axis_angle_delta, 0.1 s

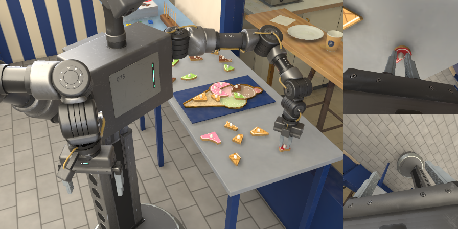R 410 -380 1285, 0 0 -100, -77 -64 0, 110. L 476 498 877, 0 0 -100, 98 21 0, 20. Base. Camera 957 -664 1945, -56 56 -61, 72 69 -3

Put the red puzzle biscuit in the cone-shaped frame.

right position: 0.0 0.0 0.0
left position: 0.0 0.0 0.1; gripper: 1.2
base: 0.0 0.0 0.0
